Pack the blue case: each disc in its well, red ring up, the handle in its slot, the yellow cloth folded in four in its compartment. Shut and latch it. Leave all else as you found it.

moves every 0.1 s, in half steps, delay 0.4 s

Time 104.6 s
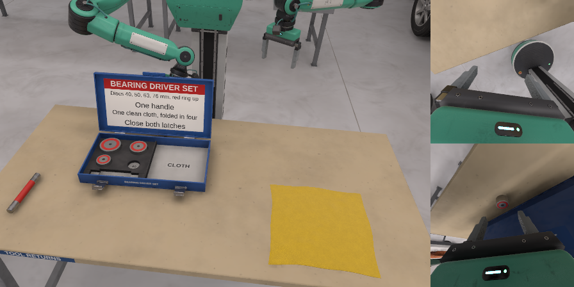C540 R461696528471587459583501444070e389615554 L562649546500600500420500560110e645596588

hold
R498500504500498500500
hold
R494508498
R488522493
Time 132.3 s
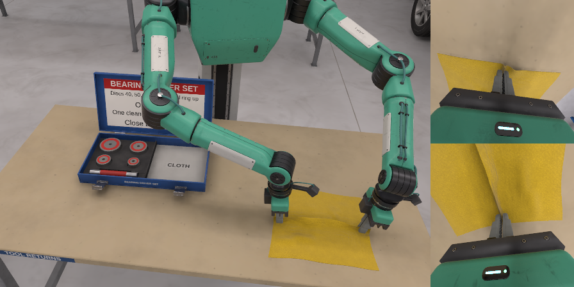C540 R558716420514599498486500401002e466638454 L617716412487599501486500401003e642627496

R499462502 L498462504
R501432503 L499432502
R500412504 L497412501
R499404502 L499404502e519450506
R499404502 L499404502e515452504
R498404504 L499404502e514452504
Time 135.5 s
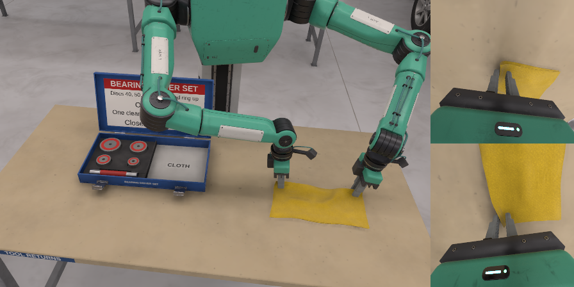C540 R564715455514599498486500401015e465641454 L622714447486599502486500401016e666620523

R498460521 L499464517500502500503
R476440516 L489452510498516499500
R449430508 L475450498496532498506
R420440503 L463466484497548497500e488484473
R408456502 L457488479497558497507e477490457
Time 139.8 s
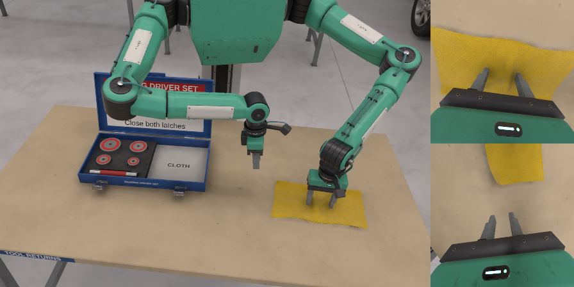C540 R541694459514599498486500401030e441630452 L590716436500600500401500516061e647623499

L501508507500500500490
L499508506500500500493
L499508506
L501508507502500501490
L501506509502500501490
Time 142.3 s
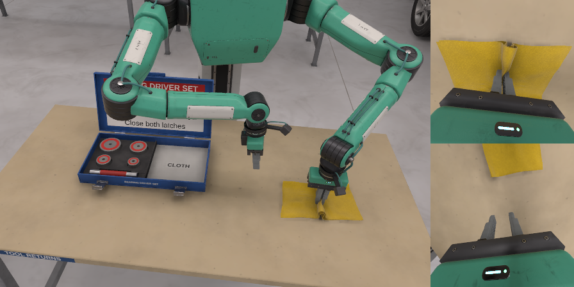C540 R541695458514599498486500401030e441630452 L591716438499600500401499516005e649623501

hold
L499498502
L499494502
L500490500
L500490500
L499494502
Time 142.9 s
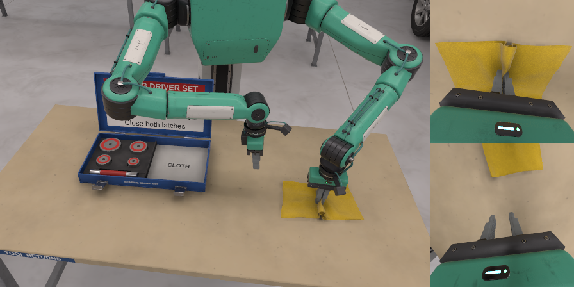C540 R541694458514599498486500401030e441630452 L591716438499600501401499516003e649623501

hold
hold
L499480502
L499460502
L499440502
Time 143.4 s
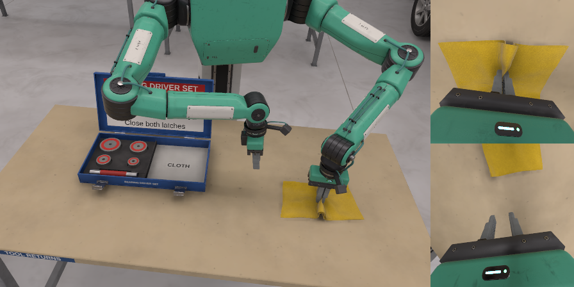C540 R541695458514599498486500401030e441630452 L591714438499600501401499516003e649622501

L497426501e510462502
L497420503e510456502
L499418502e511456505
L499420502
L497424501
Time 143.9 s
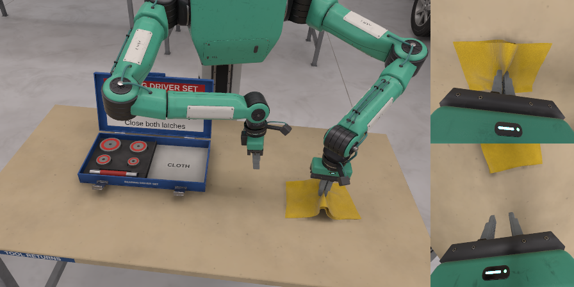C540 R541694459514599498486500401030e441630452 L591704438499600500401499516003e651619502

L497438501
L499456502
L499478502
L499494502
hold
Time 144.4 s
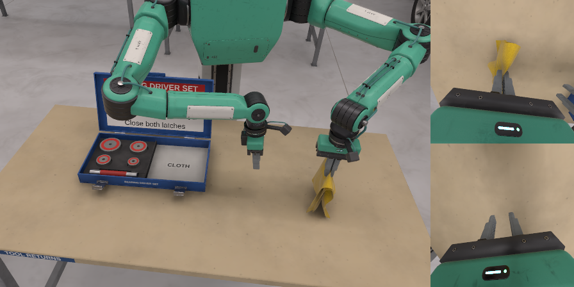C540 R541695459514599498486500401030e441630452 L591682438499600500401499516003e654607503

hold
hold
hold
B499496498
B495485491
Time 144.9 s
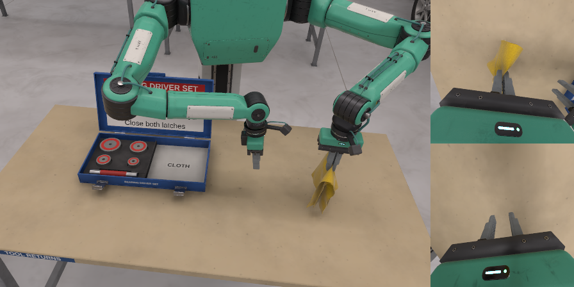C540 R541695458514599498486500401030e441630452 L591678438499600501401499516003e654605504

B491471483
B487458477
B484449473
B482446470
B483448470
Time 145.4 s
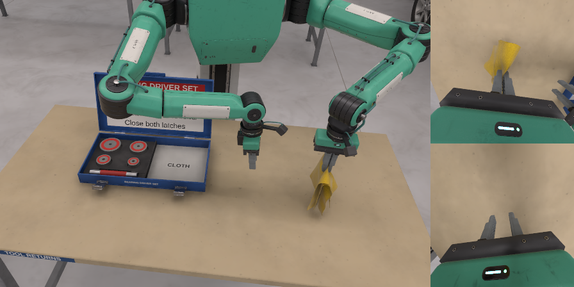C540 R536695459513599498484500401030e437630453 L585679437498600501402498518003e651605502

B485454473
B488463479
B492475485
B496489493
hold
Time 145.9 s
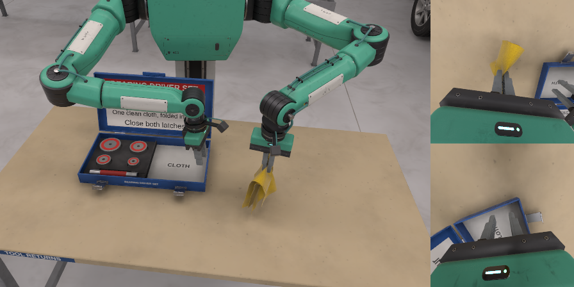C540 R497694461513599496475500403030e397630466 L543678435499600501404499527003e614605493

hold
hold
hold
hold
hold
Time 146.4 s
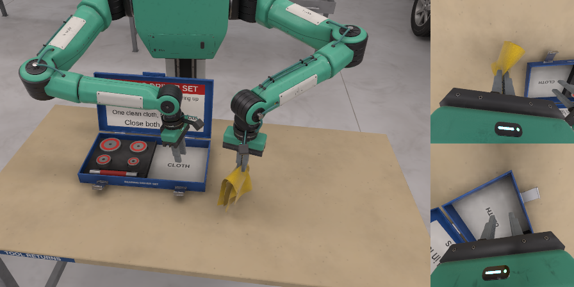C540 R480695463513599496470500405030e380630473 L525678435499600501405499531003e598605490

hold
hold
hold
hold
hold
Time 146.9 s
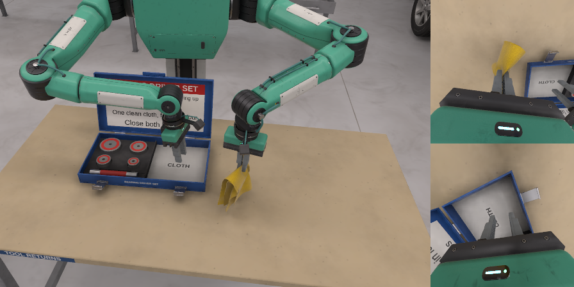C540 R480695463513599496470500405030e380630473 L525678435499600501405499532003e599605490

hold
hold
hold
hold
hold
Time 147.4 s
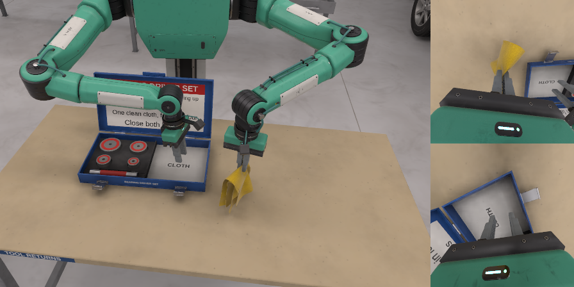C540 R480695463513599496470500405030e380630473 L525678435499600501405499532003e599605490

hold
hold
hold
hold
hold
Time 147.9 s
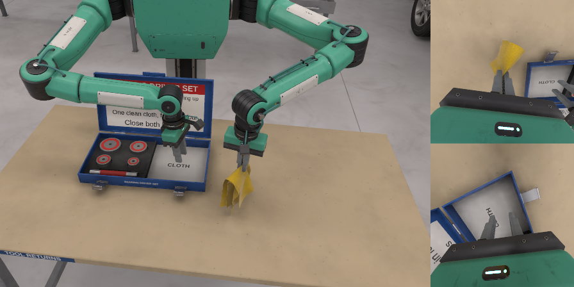C540 R480695463513599496470500405030e380630473 L525678435499600501405499532003e599605490

hold
hold
hold
hold
hold
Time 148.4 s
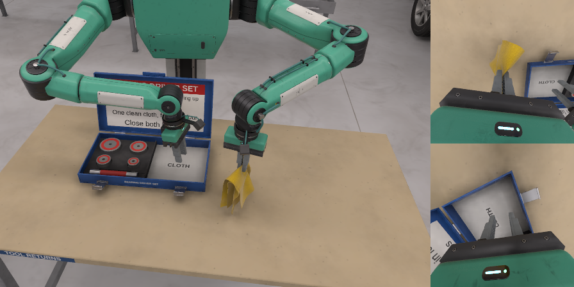C540 R480695463513599496470500405030e380630473 L525678435499600501405499532003e599605490

hold
hold
hold
hold
hold
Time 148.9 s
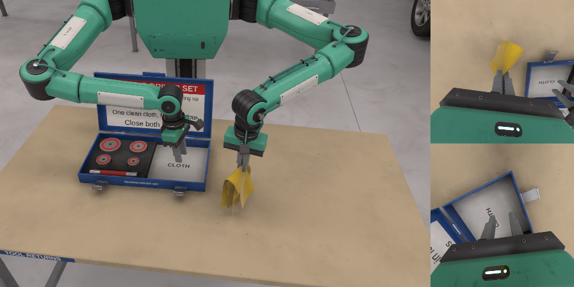C540 R480695463513599496470500405030e380630473 L525678435499600501405499532003e599605490

hold
hold
hold
hold
hold
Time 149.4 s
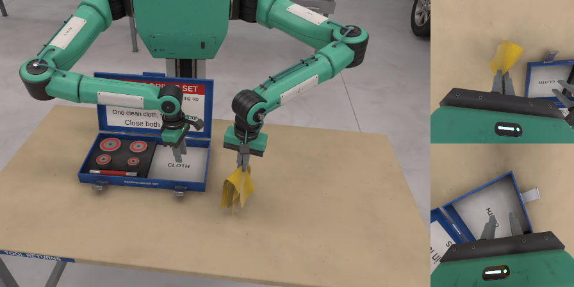C540 R480695463513599496470500405030e380630473 L525678435499600501405499532003e599605490

hold
hold
hold
L508500508500512500500
L515500515500526500500
L524502526500542500500
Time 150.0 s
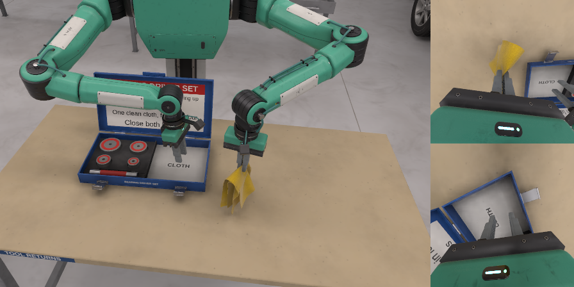C540 R480695463513599496470500405030e380630473 L525678435499600501405499532003e599605490

L531502535500554500500
L536502537500560500500
L536502537500562500500e534490532
L536502537501564498500
L534500538501566498500
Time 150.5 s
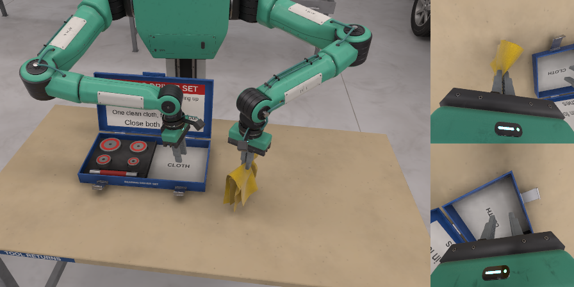C540 R480695463513599496470500405030e380630473 L528678438499600501413499549003e602605492

L530500537500564500500
L524502536500564500500
L517502536500564500500
L510502533501564498500e514492517
L502502531501564498500e509490510
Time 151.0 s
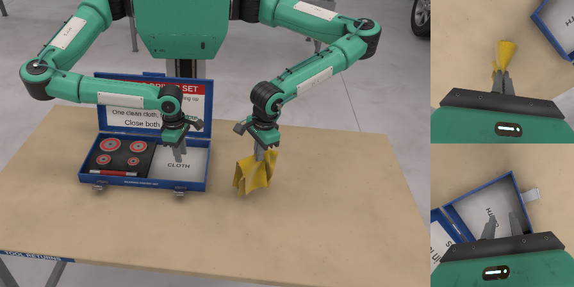C540 R480695463513599496470500405030e380630473 L539679449500600501461499592003e611604502

L495502531500566500500
L487504529500566500500
L479502528500564500500
L473502528500564500500
L467502527500564500500e487496484
